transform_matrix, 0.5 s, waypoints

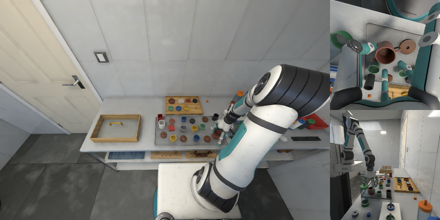R 414 -228 80, -1 0 -100, 67 74 0, 71, tips 0 -44 147, 112 -37 129, 26 35 147, -26 35 147, -112 -37 129. Base. Camera 19 185 821, 64 -1 -77, -1 -100 0
matrix: -0.744 0.668 -0.005 0.414 0.668 0.744 -0.001 -0.228 0.003 -0.004 -1.000 0.080; gripper: 0.071; thumb: 0.000 -0.044 0.147; index: 0.112 -0.037 0.129; middle: 0.026 0.035 0.147; ring: -0.026 0.035 0.147; little: -0.112 -0.037 0.129
base: 0.000 0.000 0.000

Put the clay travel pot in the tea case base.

matrix: -0.751 0.661 0.003 0.415 0.661 0.751 0.000 -0.226 -0.003 0.002 -1.000 0.052; index: 0.113 -0.037 0.130; middle: 0.026 0.035 0.146; ring: -0.026 0.035 0.146; little: -0.113 -0.037 0.130
